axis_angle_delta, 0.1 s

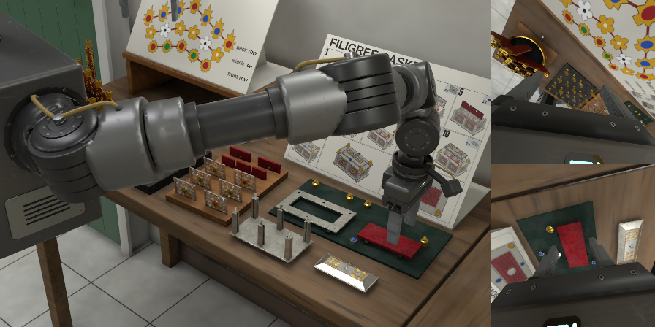R 611 -408 57, 1 1 -100, -97 -24 -1, 60. L 536 318 288, 0 0 -100, 64 -77 0, 110. Base. Camera -223 -975 788, 54 66 -52, 78 -63 1

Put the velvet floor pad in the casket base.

right position: 0.0 0.1 -0.2; rotation: -0.37 -0.78 -0.51 0.3
left position: 0.0 0.0 0.0
